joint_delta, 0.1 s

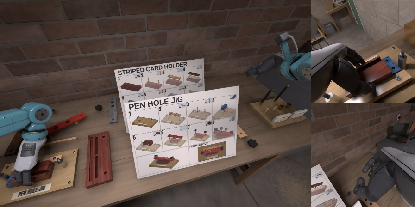R joints 51 63 -32 117 40 -75 105, 561 -331 1174, 54 45 -71, 64 -77 0, 7, tips 17 31 107, 18 63 108, 6 43 74. L joints 66 62 -86 88 90 -108 -131, 310 448 916, -9 33 -94, 97 25 -1, 50, tips 15 -15 124, 21 -80 125, 4 -80 125. Torso joints 382. Base. Head 0 45. Camera 126 0 1441, 71 0 -70, 0 -100 0

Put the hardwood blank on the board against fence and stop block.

R501499499499499499500501t500500500i500500500m500500500 L500497500491498500494502t500501500i499499500m500499500 B500500500
